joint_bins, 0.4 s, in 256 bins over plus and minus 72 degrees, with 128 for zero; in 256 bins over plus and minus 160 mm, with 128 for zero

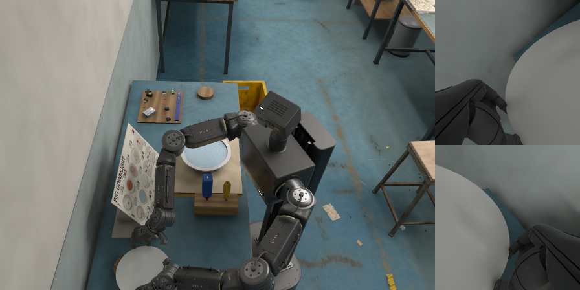R joints 90 8 -114 77 55 -67 98, 605 4 38, 0 -1 -100, 97 -23 0, 20, tips 12 16 104, 12 62 105, 5 37 63, -9 34 55, -18 33 50. L joints 90 40 -113 79 67 -36 44, 648 207 39, 0 0 -100, -98 21 0, 20, tips 12 -16 104, 13 -62 106, 6 -36 62, -8 -33 55, -18 -33 50. Torso joints 689. Base. Camera 673 738 1410, -31 -60 -74, -91 40 5

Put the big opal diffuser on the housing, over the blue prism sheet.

128 128 128 129 128 128 128 54 129 128 129 128 127 129 128 128 128 128 128 128 128 128 128 128 128 128 129 128 128 129 52 129 127 128 128 128 127 128 128 128 128 128 128 128 128 128 128 128 128 128
